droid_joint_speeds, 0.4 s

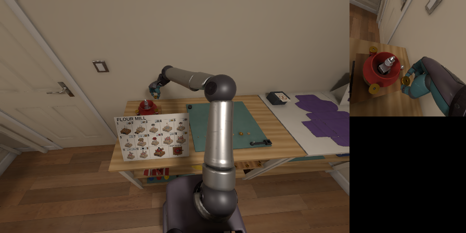R joints 6 49 36 65 -5 42 -37, 678 235 219, 0 0 -100, 60 80 0, 12, tips 15 27 124, 16 64 125, 7 45 63, -10 43 56, -22 42 51. Torso joints 727. Base. Camera 21 148 759, 65 -5 -76, -8 -100 0

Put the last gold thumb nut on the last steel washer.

[-0.34, 0.47, -0.01, -0.73, -0.08, 0.28, -0.17, 1.00, 0.000, 0.000, 0.000, 0.000, 0.000, 0.000, 0.000, 0.000, 0.000, 0.000, 0.000, 0.000, 0.000, 0.000, 0.000, 0.000, 0.000, 0.000, 0.000]
